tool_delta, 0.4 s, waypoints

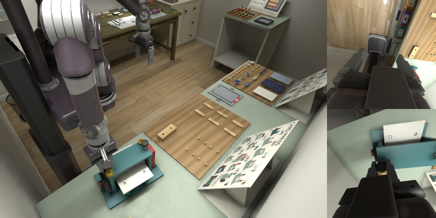R -182 657 386, 0 100 0, 77 0 64, 28. L -78 531 946, 0 100 0, 70 0 -71, 94. Base. Camera 1679, 3 69 72, 100 -5 0

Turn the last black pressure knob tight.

R495500498501498558472 L500500500500500500500 B500500500
